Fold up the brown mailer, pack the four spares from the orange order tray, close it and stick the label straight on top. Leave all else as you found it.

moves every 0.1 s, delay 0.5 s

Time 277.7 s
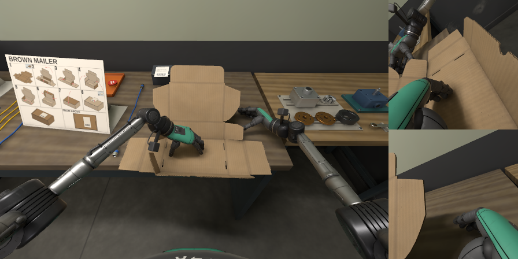C546 R550622384414548519517490598096t515488623i521604625m504606625r487607622l472604602e587586271 L492630345503600502401503489096t516513623i521394624m505395625r488393621l472396602e419583276 E500546

R476503488494509501500e471525482 Lm497494500
R482508490495502500500e486511492
R486512490497493498500
R488514489499486497500 L501509500
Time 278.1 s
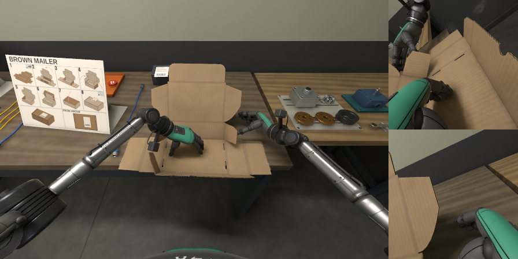C546 R544617372418550528532500595096t514489623i521604625m504606625r487607622l472604602e601584256 L492630345503600502401504489096t515513623i521394624m505395626r488393621l472396602e419583276 E500546

R489514488502484496500
R491511488507485496500 Lt500499500m497495500
R491507489512487497500t500501500 Lt501498500
R493505490514490498500e513489502 Lm497494500
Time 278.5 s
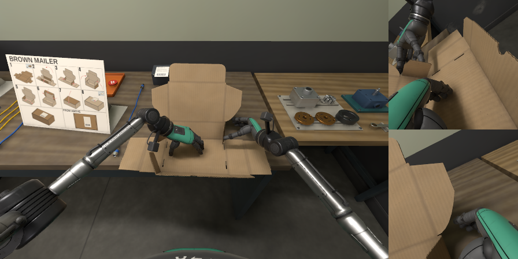C546 R535618366420551530538507592096t516487623i521604625m504606625r487607622l472604602e593592249 L492630345504600502401504489096t514512623i521394624m504394626r488393621l472396602e419583276 E500546

R493505490514492499500t499501500e502500495 Lt501497501
R493505492514493500500i502498501 Lt501497501
R492505492514494500500
R492508492515495501500i503495502
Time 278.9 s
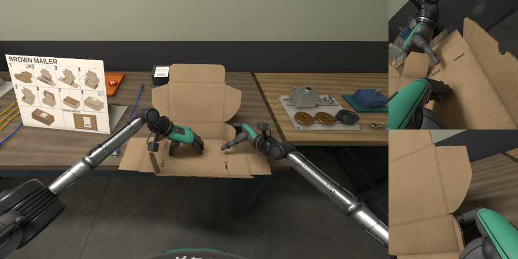C546 R530623359418555516518498598096t516486622i521605624m504606625r487607622l472604602e600586252 L492630345503600502401504489096t514511623i521394624m504394626r488393621l472396602e419583276 E500546

R492512493514496501500i504494503 Lt501498500
R494512495511497500500i504493503
R493513496508498499500i505492503
R492512497505498499500t490498499i505491503
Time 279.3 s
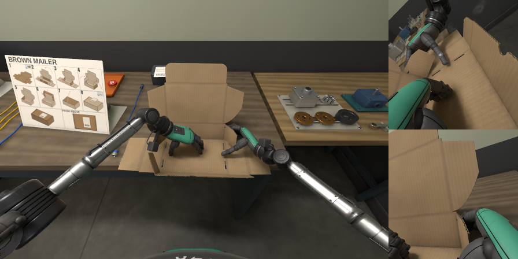C546 R529625356417552520509477597096t515488622i518610623m504606625r487607622l472604602e601586249 L491630345503600502401503489096t515510623i521394624m504394626r488393621l472396602e418583276 E500546

Rt487497499i504492503 Lm500495499
Rt485495498i503492503
Rt483493498
Rt482493497 Lm500495500
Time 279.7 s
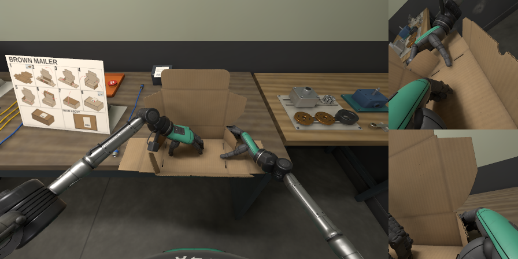C546 R529626355416547527508460591096t524490623i520609623m504606625r487607622l472604602e585597241 L491630345503600502401503489096t515509623i521394624m503393626r488393621l472396602e419583276 E500546

R493509498t480494497i502492503 Lm500495500
Rt478495497
Rt477495496 Lm501496501
Rt474496496i501492503
